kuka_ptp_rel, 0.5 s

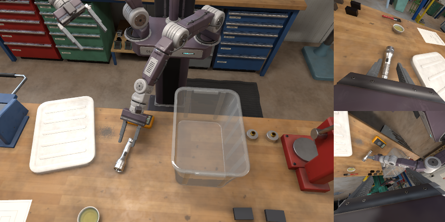R joints 56 14 89 46 101 79, 362 -311 427, 40 66 -63, -75 64 19, 110. L joints -37 72 62 87 -13 115, 634 -174 79, 70 -25 -66, -21 -97 14, 50. Torso joints 757. Camera 1078 18 993, -57 -2 -82, -6 100 2

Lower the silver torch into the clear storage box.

L: PTP_REL {A1 0.33, A2 7.61, A3 -9.60, A4 8.62, A5 0.19, A6 -9.07}
